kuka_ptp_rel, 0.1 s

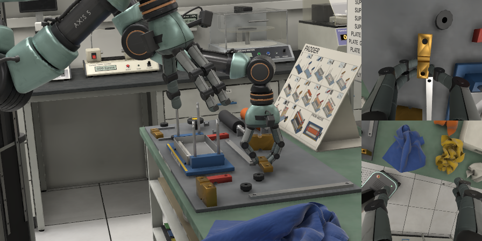R joints 11 18 121 23 -111 57, 489 -280 1135, 31 7 -95, 67 -72 17, 126, tips 0 -75 146, 12 74 147, -12 74 147. L joints 20 6 59 6 -79 18, 514 294 860, 0 0 -100, -93 -37 0, 18, tips 0 20 144, 12 -14 146, -12 -14 146. Torso joints 923. Base. Camera 740 -1221 1332, -28 93 -23, 96 27 -5

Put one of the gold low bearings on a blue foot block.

L: PTP_REL {A1 -0.99, A2 0.39, A3 5.34, A4 0.35, A5 -4.27, A6 -0.01}
L: GRIP(3.0)
